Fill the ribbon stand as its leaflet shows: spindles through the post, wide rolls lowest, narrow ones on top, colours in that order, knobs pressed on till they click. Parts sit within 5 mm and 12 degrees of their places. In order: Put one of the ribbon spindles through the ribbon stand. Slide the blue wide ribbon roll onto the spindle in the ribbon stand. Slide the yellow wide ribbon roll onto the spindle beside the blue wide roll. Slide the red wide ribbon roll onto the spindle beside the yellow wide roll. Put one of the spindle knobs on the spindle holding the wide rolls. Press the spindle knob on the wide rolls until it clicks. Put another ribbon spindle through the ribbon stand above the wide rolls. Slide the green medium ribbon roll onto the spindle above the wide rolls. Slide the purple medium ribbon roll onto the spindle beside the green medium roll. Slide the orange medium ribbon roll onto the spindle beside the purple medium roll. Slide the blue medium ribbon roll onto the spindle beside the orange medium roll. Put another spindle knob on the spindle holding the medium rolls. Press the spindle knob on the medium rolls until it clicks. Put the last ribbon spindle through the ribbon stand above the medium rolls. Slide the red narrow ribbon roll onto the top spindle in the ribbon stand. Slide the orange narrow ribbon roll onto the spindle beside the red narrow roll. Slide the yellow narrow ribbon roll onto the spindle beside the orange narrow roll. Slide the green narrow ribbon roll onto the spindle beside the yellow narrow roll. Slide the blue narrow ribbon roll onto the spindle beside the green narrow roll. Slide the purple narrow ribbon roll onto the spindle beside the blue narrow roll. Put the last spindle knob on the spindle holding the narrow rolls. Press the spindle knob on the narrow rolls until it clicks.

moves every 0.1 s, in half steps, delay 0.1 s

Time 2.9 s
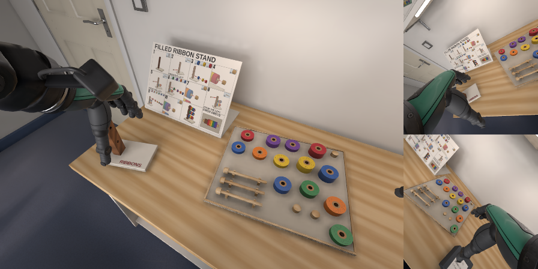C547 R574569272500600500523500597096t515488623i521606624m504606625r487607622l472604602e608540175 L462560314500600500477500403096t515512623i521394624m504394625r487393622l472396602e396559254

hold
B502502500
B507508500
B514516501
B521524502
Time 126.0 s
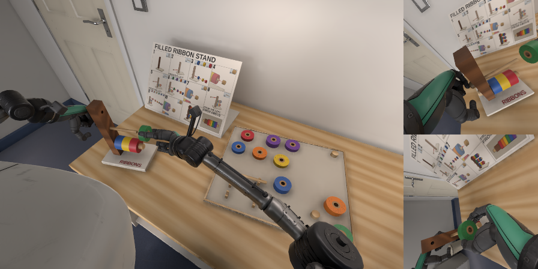C547 R454609363403500526519571568045t515516624i524576625m506575625r490542556l478542551e554607274 L406612368518598495474500403019t517477606i517429608m507456574r490460566l479461559e339573280

hold
R494502504
R490506508
R488506507
R490506506500502500500
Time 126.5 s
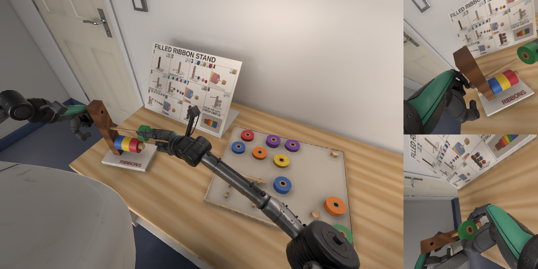C547 R453610364403500526519571568045t515516624i524576625m506575625r490542556l478542551e553607274 L406612368518598495474500403019t517477606i517429608m507456574r490460566l479461559e339573280

Li500501499
R498500502
hold
hold
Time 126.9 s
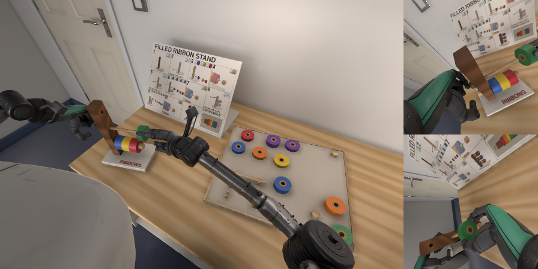C547 R452610365404500527519571568045t515516624i524576625m506575625r490542556l478542551e552608275 L406612368518598495474500403019t517477606i517430607m507456574r490460566l479461559e339573280

hold
R494498500 Li500499501
R488498501
R486498503500498500500
R488498503
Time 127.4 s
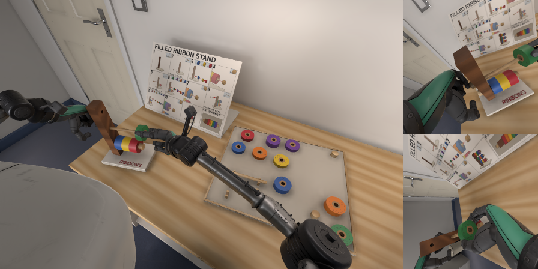C547 R450610365404500526519571568045t515516624i524576625m506575625r490542556l478542551e550608276 L406612368518598495474500403019t517477606i517429608m507456574r490460566l479461559e339573280

R490498504
R490500502
R484498503
R478498505e485498511 Li500500499
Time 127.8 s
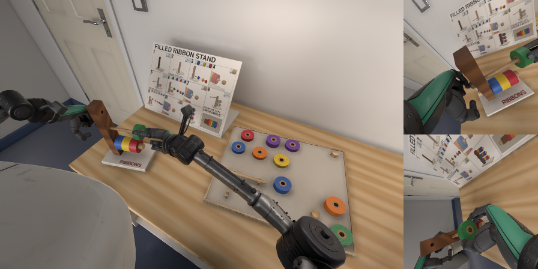C547 R448610365403500526519571568045t515516624i524576625m506575625r490542556l478542551e549608277 L406612368518598495474500403019t517477606i517429608m507456574r490460566l479461559e339573280

R474498507e481498513
R474500507e479500513
R476498505e481502511
R482498505e486500507
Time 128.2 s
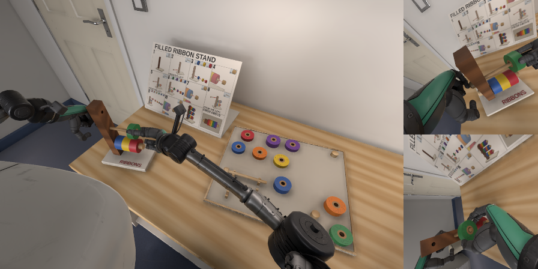C547 R442610367403500526518571568045t515516624i524576625m506575625r490542556l478542551e544608280 L406612368518598495474500403019t517477606i517429607m507456574r490460566l479461559e339573280

Re492500504
R496500500 Li500500501
hold
hold
